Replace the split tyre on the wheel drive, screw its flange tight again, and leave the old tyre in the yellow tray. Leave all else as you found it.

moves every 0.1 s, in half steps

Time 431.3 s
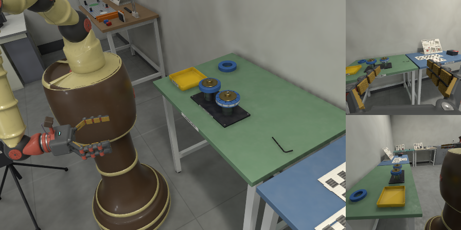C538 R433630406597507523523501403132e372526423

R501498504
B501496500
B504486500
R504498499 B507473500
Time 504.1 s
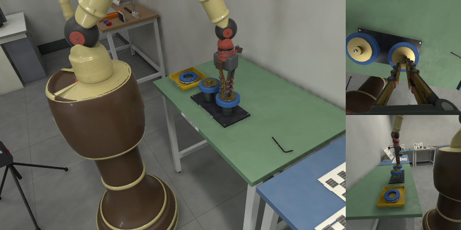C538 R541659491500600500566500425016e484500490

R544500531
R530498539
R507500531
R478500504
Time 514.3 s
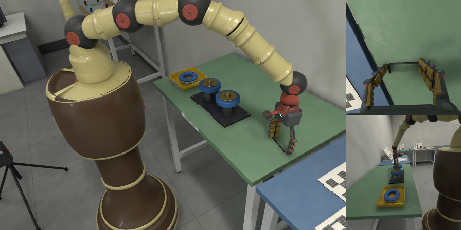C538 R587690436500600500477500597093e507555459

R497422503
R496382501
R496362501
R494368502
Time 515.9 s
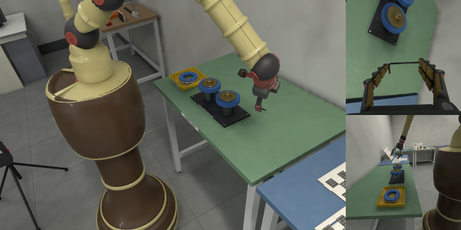C538 R572648459525577559555439557093e488519449

R460496557569542530500
R460494557568538535500
R460494557567532539500
R460494557568526543500
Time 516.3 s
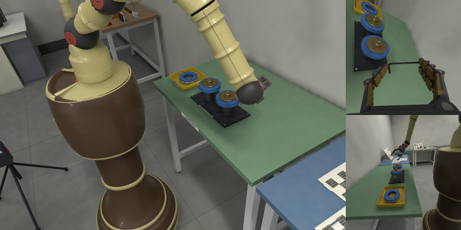C538 R564648470529551581580440509093e489527443

R462496555570520547500
R464496550570516549500
R461500553568510549490
R460504555563504546500
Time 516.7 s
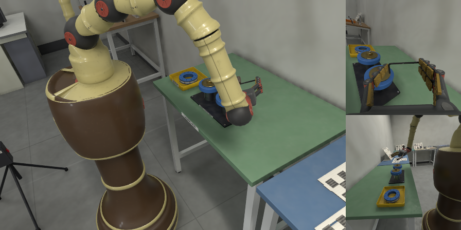C538 R557647481528519594594475477093e494541439

R467512545548500536500
R477520529532498524500
R487524514516498512500
R495522504
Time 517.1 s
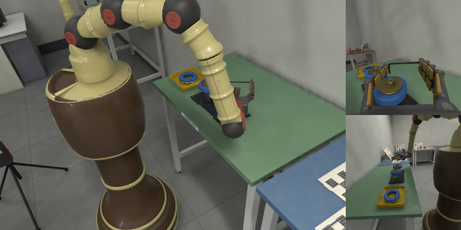C538 R553651487525500597597499475093e498555439

R498512501
hold
hold
R497496503
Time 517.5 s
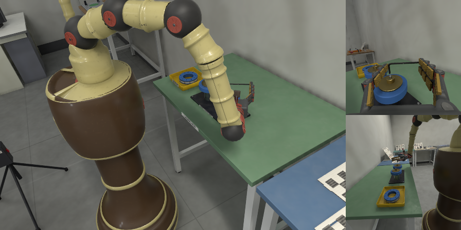C538 R553653487525500597597500475093e498557439

R497498503
R499504502
R499510504
R499510504
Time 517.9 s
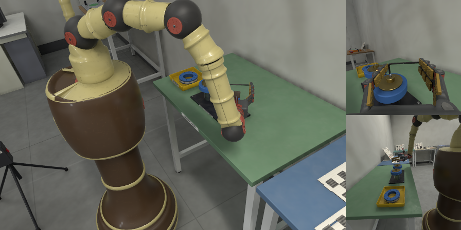C538 R553655488525500597597500475093e498558439

R497508505
R493504504
R490504503
R495502506
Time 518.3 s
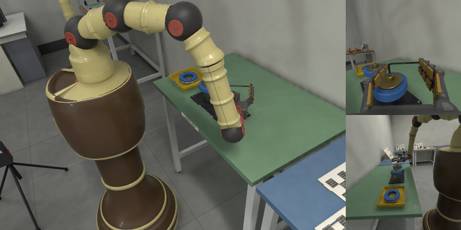C538 R553656488526500597597500474093e498559439

R500502506499498502500
R501502504
R502500499
R497500497
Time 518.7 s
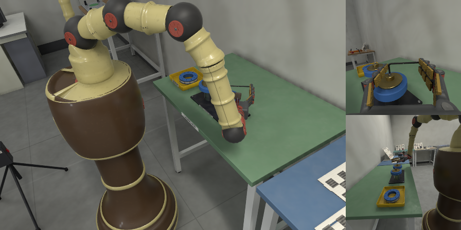C538 R553657488524500597597501476093e499560440

R494498495
R493500498
R494502502499500498500
R494502500499506498500
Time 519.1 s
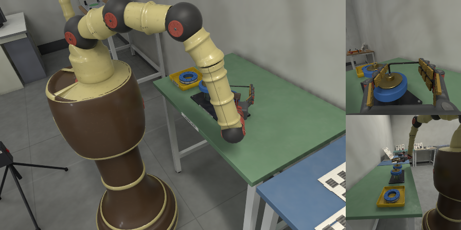C538 R553657488526499597597501474093e499560439

R491502496498516499500
R488502493496528499500
R487504489498536499500
R485504490498540499500
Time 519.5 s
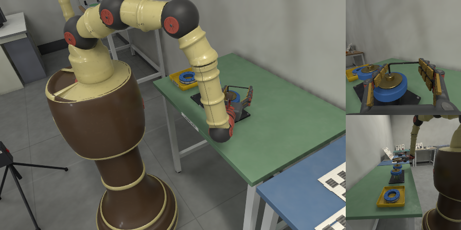C538 R552657486543499590590501457093e496556438

R485504490498540499500
R483502490496540499500
R483500492498540499500
R481498493500540500500
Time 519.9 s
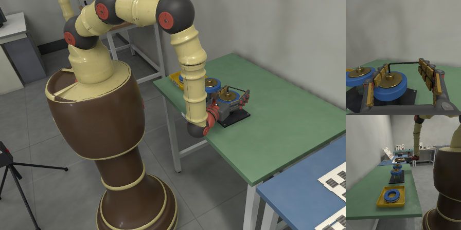C538 R550657484565500576576500435093e493553438

R482498495500540500500
R482498495500540500500
R480498497500540500500
R480498497500542500500
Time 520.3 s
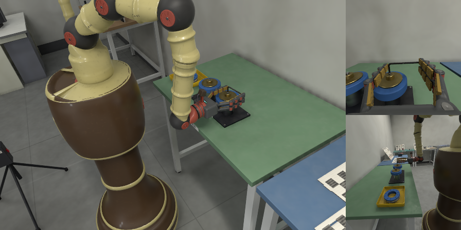C538 R546657483587500550550500413093e495553443

R481498499500538500500
R488498501498520501500
R496500501498496501500
R502500501500480500500
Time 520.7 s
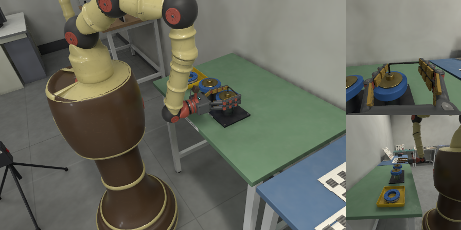C538 R545657482593500537537500407093e496554448

R505500503500476500500
R502500501498484501500
hold
hold
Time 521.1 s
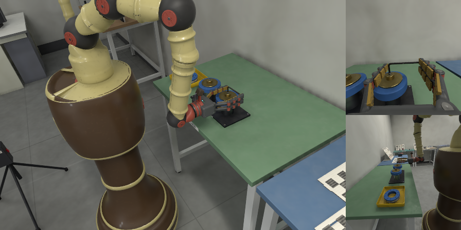C538 R546657482588500547547501412093e495554444

R499496502500500500500
hold
hold
hold
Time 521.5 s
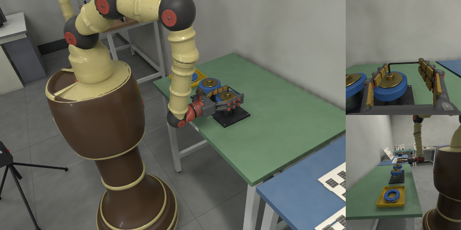C538 R546657482588500547547501412093e495553444

R496496501500500500515
hold
hold
hold
hold
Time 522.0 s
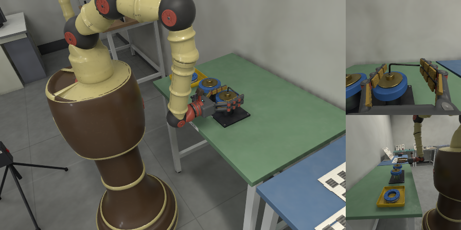C538 R546657482588500547547501412105e495553444

hold
hold
hold
R484494494498500499500
R471488487
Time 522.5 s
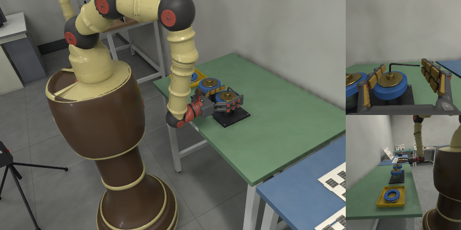C538 R544657482588500547547500412108e494553443

R469468486
R479442492
R491412498
R497394503493498498500
